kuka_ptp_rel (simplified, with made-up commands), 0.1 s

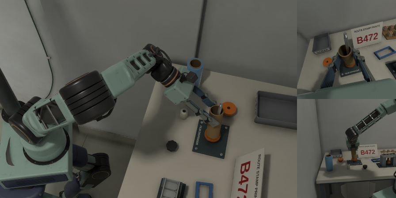R joints -136 -38 -104 127 -106 72 -65, 571 1 141, 69 -41 -60, -44 -89 10, 42. Torso joints 295. Base. Camera 295 -575 1116, 7 56 -83, 99 -12 -1

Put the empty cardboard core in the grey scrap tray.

PTP_REL {A1 1.58, A2 -0.94, A3 1.25, A4 -3.33, A5 4.41, A6 -1.46, A7 -5.36}
GRIP(39.7)
